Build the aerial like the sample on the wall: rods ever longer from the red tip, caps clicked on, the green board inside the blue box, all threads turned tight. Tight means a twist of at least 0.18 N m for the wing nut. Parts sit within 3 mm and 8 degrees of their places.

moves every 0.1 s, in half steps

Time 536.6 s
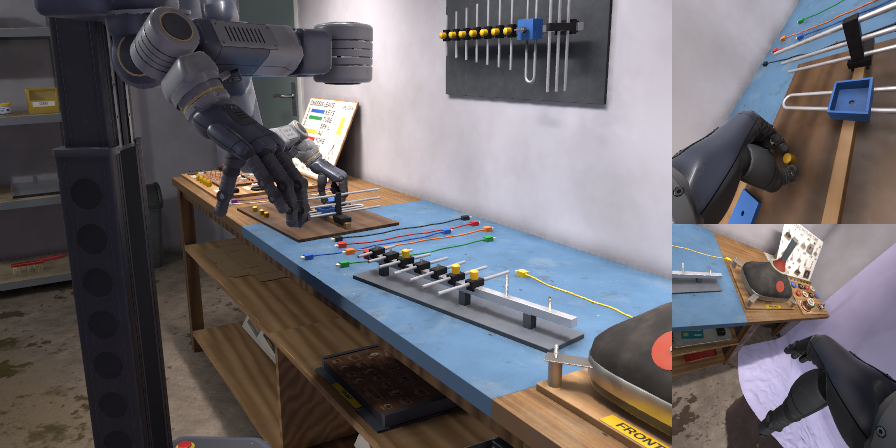C515 R473548455500600500591500458096t515488623i521606624m504606625r487607622l472604602e501501514 L495608728505600499404505529010t516472625i516437626m507457574r490460566l478461559e449560668

Lt499494500i500507500
Lt499494500i500506500
Li501507500
Lt501496498i501506498
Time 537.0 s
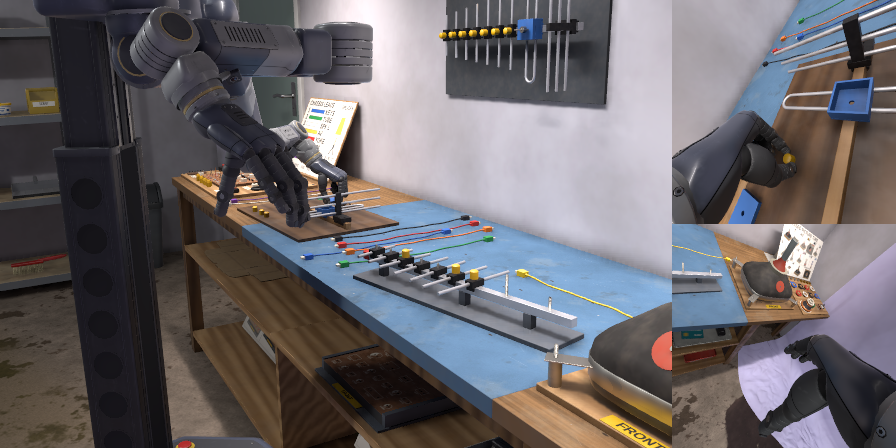C515 R473548455500600500591500458096t515488623i521606624m504606625r487607622l472604602e501501514 L495608728505600499405505529004t515468625i516442627m507456574r490460566l478461559e449560668

L498500500t501492497i502510496m500500498r500500498l501500498
Lt502487495i502513494m500500497r500500497
Li502511496m500500497l501500497
L500496498m500500497r500500497
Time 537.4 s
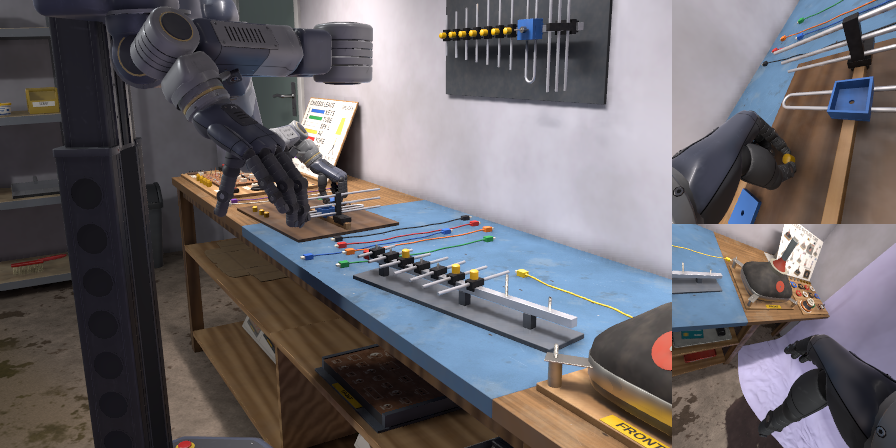C515 R473548455500600500591500458096t515488623i521606624m504606625r487607622l472604602e501501514 L495608728504600498405505529002t515468624i516444626m507456571r490460564l479461557e449560668

L500484498t502489497m500500497r500500497l501500497
L498470498i502512496m500500497r500500497
L498464500
L498466500m500500497r500499497l500500498
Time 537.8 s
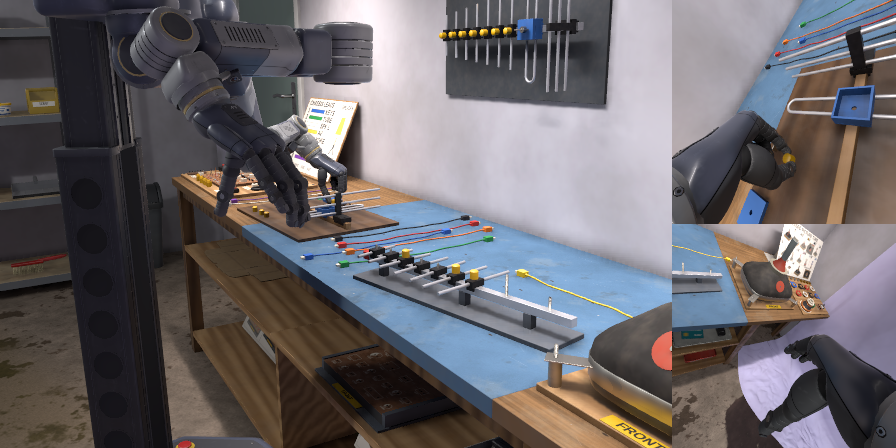C515 R473548455500600500591500458096t515488623i521606624m504606625r487607622l472604602e501501514 L495603728505600499404505529002t515467624i517443626m507456568r490460560l479461554e449560668

L498478498
hold
Lt502489497m500500497r500499498l500499499
hold
